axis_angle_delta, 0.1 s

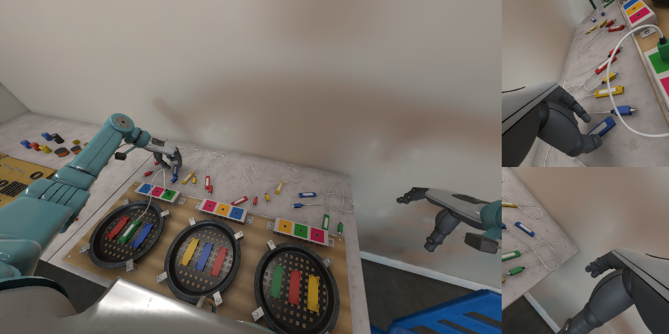R 440 -315 134, 0 0 -100, 99 17 0, 96, tips 15 -12 123, 21 106 124, 4 106 125. L 520 452 18, 0 0 -100, -50 87 0, 13, tips 15 -27 124, 15 -67 125, 6 -43 74. Base. Head 16 48. Camera 162 22 523, 64 18 -74, 27 -96 0

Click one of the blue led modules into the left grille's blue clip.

right position: 0.0 0.0 0.0; thumb: 0.0 0.0 0.0; index: 0.0 0.0 0.0
left position: 0.0 -0.1 -1.3; rotation: 0.05 -0.11 0.99 0.3; gripper: 1.3; thumb: 0.0 0.0 0.0; index: 0.0 0.0 0.0; middle: 0.0 0.0 0.0
base: 0.0 0.0 0.0
head: -0.2 0.0
